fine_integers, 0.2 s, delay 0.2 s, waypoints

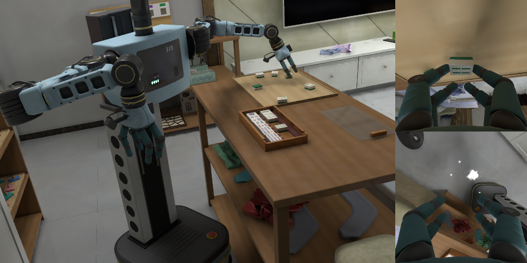R 373 -328 189, 0 0 -100, -100 -1 0, 56, tips 19 -36 131, 19 36 131, -19 36 131, -19 -36 131. L 185 743 70, 33 26 -91, -63 78 -1, 35, tips 18 26 130, 19 -26 131, -19 -14 128, -19 14 127. Base. Camera 1112 -862 648, -64 64 -42, 74 67 -11
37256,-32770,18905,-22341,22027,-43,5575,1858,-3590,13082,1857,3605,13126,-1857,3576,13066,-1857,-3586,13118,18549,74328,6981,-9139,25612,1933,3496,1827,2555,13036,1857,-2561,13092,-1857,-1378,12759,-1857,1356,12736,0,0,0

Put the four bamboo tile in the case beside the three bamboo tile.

37296,-32841,18869,-22332,22018,-26,5510,1858,-3556,13128,1857,3535,13123,-1857,3607,13068,-1857,-3618,13120,22951,63482,10981,-14972,22861,2703,2070,1826,2225,13022,1857,-2027,12991,-1857,-2076,13014,-1857,2065,12995,-4,-16,-1
